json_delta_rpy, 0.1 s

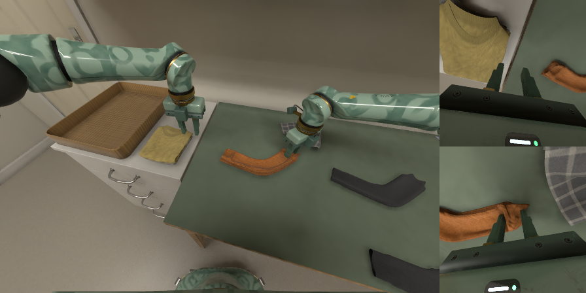R 531 -270 816, -1 1 -100, 50 -87 -1, 30. L 560 102 900, -1 -1 -100, -16 -99 1, 35. Base. Head 0 50. Camera 193 0 1253, 64 0 -77, 0 -100 0

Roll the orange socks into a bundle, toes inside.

{"right": {"position": {"x": 0.1, "y": 0.5, "z": -0.9}, "rotation": {"roll": 0.3, "pitch": 0.1, "yaw": 0.0}, "grip": 0.19}}
